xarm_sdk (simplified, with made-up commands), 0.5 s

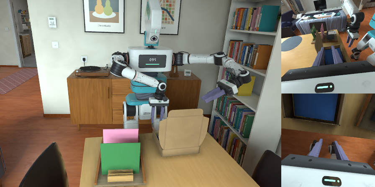R 345 1 83, 0 -5 -100, -1 -100 5, 50. L 557 219 319, -1 -87 -50, -100 1 0, 30. Base. Camera 1519 -357 730, -92 19 -35, 19 98 3
right.set_servo_cartesian([344.7, 0.7, 82.6, 177.4, -0.1, -0.3])
right.set_gripper_position(332)
left.set_servo_cartesian([557.0, 218.9, 319.1, -179.8, -60.1, -90.7])
left.set_gripper_position(201)
base.move(0.0, 0.0, 0.0)

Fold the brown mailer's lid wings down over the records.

right.set_servo_cartesian([344.7, 0.6, 82.6, 177.4, 0.0, -0.3])
left.set_servo_cartesian([626.8, 187.5, 314.6, -178.7, -60.1, -90.8])
